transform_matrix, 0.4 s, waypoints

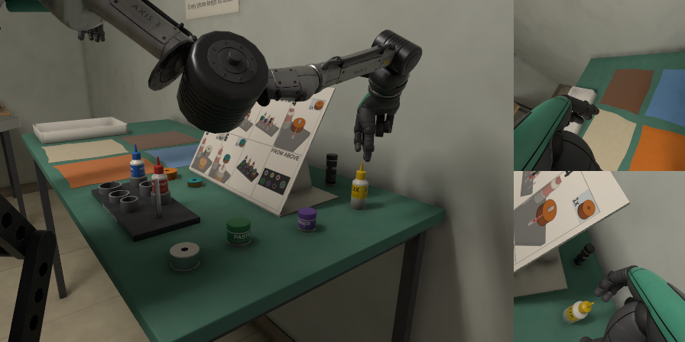R 277 -714 144, 0 1 -100, 100 -10 0, 56, tips 15 11 124, 23 82 125, 7 82 126, -10 40 66, -21 39 59. L 596 -20 379, 1 0 -100, -100 0 -1, 96, tips 15 12 123, 21 -106 124, 4 -106 125, -13 -107 122, -28 -104 102. Base. Camera -471 -507 334, 95 2 -30, 3 -100 0
right matrix: 0.097 0.995 0.002 0.277 0.995 -0.097 0.006 -0.714 0.006 0.001 -1.000 0.144; gripper: 0.056; thumb: 0.015 0.011 0.124; index: 0.023 0.082 0.125; middle: 0.007 0.082 0.126; ring: -0.010 0.040 0.066; little: -0.021 0.039 0.059
left matrix: -0.001 -1.000 0.006 0.596 -1.000 0.001 0.000 -0.020 0.000 -0.006 -1.000 0.379; gripper: 0.096; thumb: 0.015 0.012 0.123; index: 0.021 -0.106 0.124; middle: 0.004 -0.106 0.125; ring: -0.013 -0.107 0.122; little: -0.028 -0.104 0.102
base: 0.000 0.000 0.000

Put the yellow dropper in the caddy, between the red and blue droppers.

right matrix: 0.111 0.994 0.004 0.308 0.994 -0.111 -0.002 -0.719 -0.001 0.004 -1.000 0.098; index: 0.023 0.081 0.125; little: -0.021 0.040 0.059
left matrix: 0.000 -1.000 0.000 0.596 -1.000 0.000 0.000 -0.020 0.000 0.000 -1.000 0.379
